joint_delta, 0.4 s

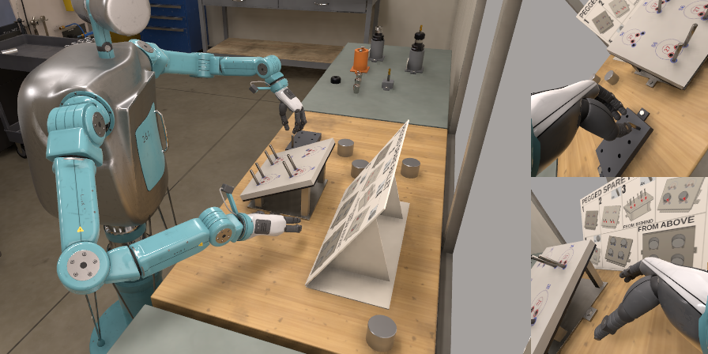R joints 14 51 -27 113 55 -29 65, 483 -174 917, 13 84 -53, 98 -19 -6, 96, tips 15 -12 123, 21 106 124, 4 106 125. L joints 58 57 -50 99 72 -62 -3, 538 281 959, 0 0 -100, -82 58 0, 17, tips 15 -31 124, 21 -63 126, 4 -63 126. Torso joints 323. Base. Camera 493 -1077 1620, -3 84 -53, 100 2 -3

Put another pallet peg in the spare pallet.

L464489490476481544482495t500498500i500502500m500502500
